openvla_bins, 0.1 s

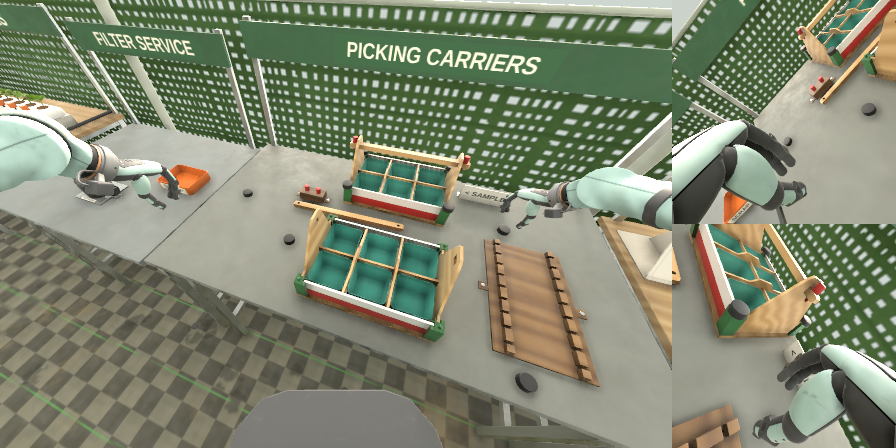R 480 -20 630, -1 66 75, -19 -74 65, 47, tips 13 10 105, 18 69 106, 3 69 106. L -361 -53 496, 0 66 75, -34 71 -62, 18, tips 13 -24 105, 18 -55 105, 3 -54 105. Base. Head 0 42. Camera 578, 0 -66 -75

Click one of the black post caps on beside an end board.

140 125 139 127 137 138 148 128 128 128 128 128 128 128 128 128 128 128 128 128 128 128 57 128 128 128 128 128 128 128 128 128 128 128 128 128 128
